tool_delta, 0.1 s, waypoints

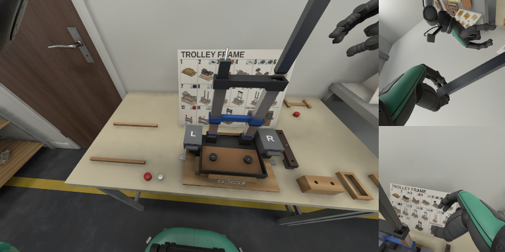R 308 79 288, -56 81 20, 15 -14 98, 44, tips 15 17 124, 24 76 125, 6 76 125, -10 40 66, -21 39 59. L 194 -136 256, 9 9 99, -100 1 9, 18, tips 15 -30 124, 24 -63 126, 7 -63 126, -10 -43 56, -22 -42 51. Base. Head 5 35. Camera 1195, -2 75 67, 100 2 0

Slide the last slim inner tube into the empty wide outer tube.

R501500500499500498499t500500500i500499500m500499500r500500500l500500500 L499499500501501500485t501487496i499509498m500506498r500500500l500500500 B500500500
